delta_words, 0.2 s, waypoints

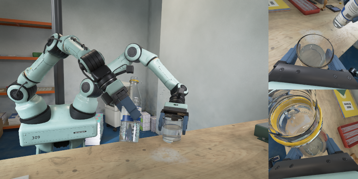R 1 183 576, 62 77 -17, 24 -39 -89, 65. L 155 262 681, -29 51 -81, -94 -2 33, 82. Camera 313, 0 16 99, 100 -3 0

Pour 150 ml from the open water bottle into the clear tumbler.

R left 83 down 21 away 17 tipaway 20 ccw 2 tipright 2 close 7 L right 0 tipaway 0 close 8
